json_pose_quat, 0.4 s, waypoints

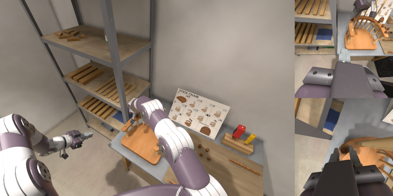R 675 -82 999, 42 -10 -90, -25 -97 -1, 34. L 511 225 1074, 50 -65 -57, -81 -59 -3, 0. Base. Camera 26 -16 1777, 71 -16 -69, -22 -98 0
{"right": {"position": [0.675, -0.082, 0.999], "rotation": [0.022, 0.968, -0.124, 0.219], "gripper": 0.034}, "left": {"position": [0.511, 0.225, 1.074], "rotation": [0.198, 0.787, -0.408, 0.418], "gripper": 0.000}, "base": [0.000, 0.000, 0.000]}

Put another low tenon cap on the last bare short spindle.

{"right": {"position": [0.610, -0.123, 1.041], "rotation": [-0.034, 0.973, -0.110, 0.202]}, "left": {"position": [0.510, 0.225, 1.074], "rotation": [0.196, 0.787, -0.409, 0.418]}}
